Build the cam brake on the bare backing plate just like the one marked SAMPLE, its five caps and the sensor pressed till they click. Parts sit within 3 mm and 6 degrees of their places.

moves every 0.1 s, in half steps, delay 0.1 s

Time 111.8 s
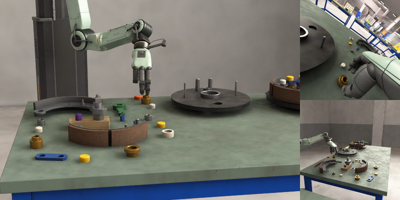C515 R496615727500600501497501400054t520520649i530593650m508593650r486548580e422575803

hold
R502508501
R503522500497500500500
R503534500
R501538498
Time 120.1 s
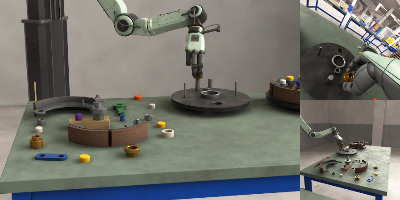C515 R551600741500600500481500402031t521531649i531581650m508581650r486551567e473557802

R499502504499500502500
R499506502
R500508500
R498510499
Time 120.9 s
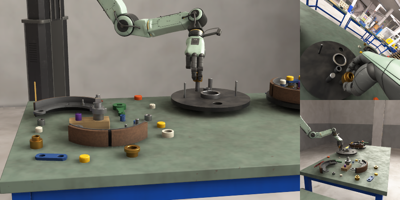C515 R551604742500600500481500402031t520530649i531581650m508581650r486551567e473557803

R500510500
R500510500
R500508500
R500508500
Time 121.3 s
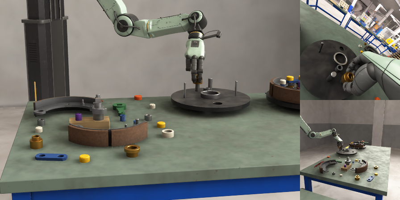C515 R551606742500600500481500402031t520530649i531581650m508581650r486551567e473557803

R500510500
R500510500
R500510500
R500510500
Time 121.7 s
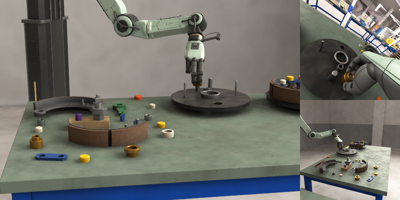C515 R551609742500600500481500402031t520530649i531581650m508581650r486551567e472557803

R500508500
R500508500
R498510499
R498510499
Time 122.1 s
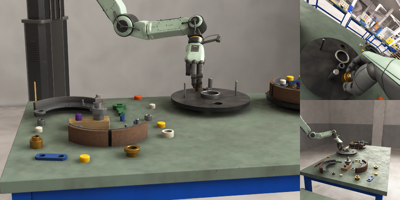C515 R551611742500600500481500402031t520530649i531581650m508581650r486551567e472557803

R500508500
R500508500
R500510500
R500510500
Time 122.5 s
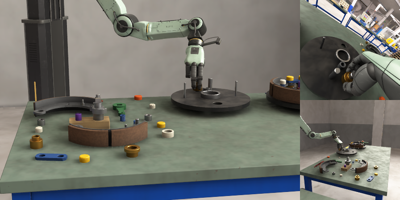C515 R551614742500600500481500402031t520530649i531581650m508580650r486551567e472557803

R500506500
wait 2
R500502500t500512497i499494498m500495498
R500500500t499500500i500499500m500499500
Rt500499500i500501500m500501500
R500498500
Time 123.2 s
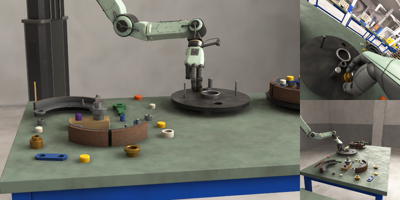C515 R551615742500600500481500402034t520528649i531582650m508581650r486551567e472557803

Rt501500500i500501500m500501500
Ri500501500m500501500
Rt500496500i500505500m500505500r500500501
Rt500493500i500507500m500507500r500498506
Rt499495500i500505500r500497508
Rr500497508
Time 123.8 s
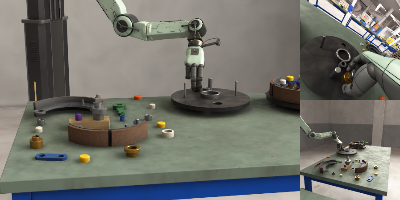C515 R551615742500600500481500402046t520523649i531588650m508588650r487550571e472557803

R500490500500498500500r500499506
R502468501t500497500i500504500m500504500r500500504
R507448508500488500500t500494500i500507500m500507500
R517438521500466500500t500494500i500507500
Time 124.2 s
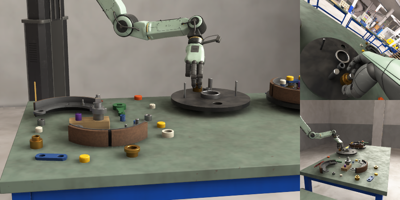C515 R552610742500600500483500401052t519521649i531591650m508592650r486548579e472558803

R526442532502448501500r500500501
R532458540500438500500
R535472539500434500500
R534478538500438500500
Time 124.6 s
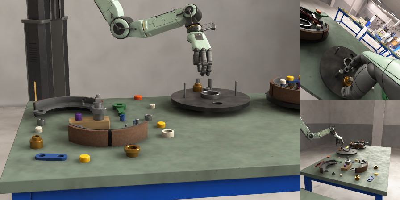C515 R558599749500600500524500403062t519516649i531597650m508596650r486548580e468560805

R529480532501446498500
R519488525501460498500
R513492515501476498500
R507496508501488498500
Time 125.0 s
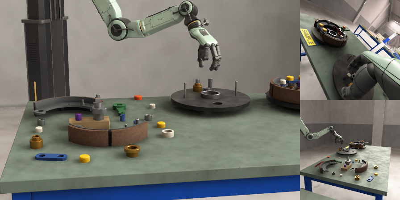C515 R564595756500600499557499418062t519516649i531597650m508596650r486548580e465562806

hold
hold
hold
R500500497 B502500501
